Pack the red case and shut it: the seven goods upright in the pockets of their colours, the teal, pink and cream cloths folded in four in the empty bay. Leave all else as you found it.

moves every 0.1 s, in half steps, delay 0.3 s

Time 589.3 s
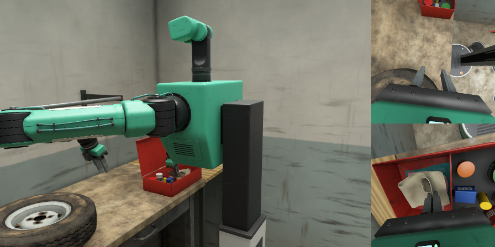C510 R482654664515595526454530417003e552561681 L408607553526591534579500439041e382539444

R500498497501500498510
R499500494501500498512
R498500493
R499498494502500501510
hold
R501496496500500500500
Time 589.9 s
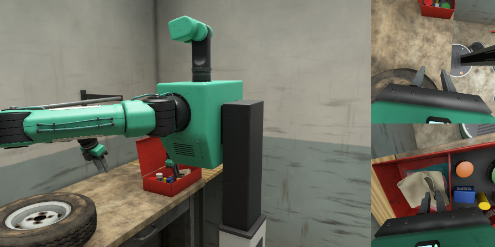C510 R482654664515595527454531417015e551562681 L408607553526591534579500439041e382539444

R498494496
R498492496
R498486493
R496478492
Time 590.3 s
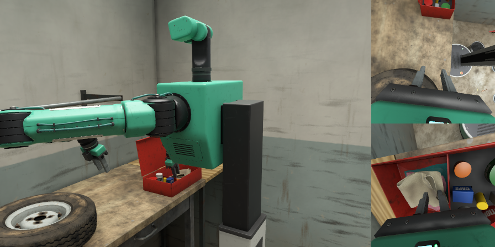C510 R481654663515595527454531417025e551562681 L408607553526591534579500439041e382539444

R495468491
R494460488
R493454484
R493448484
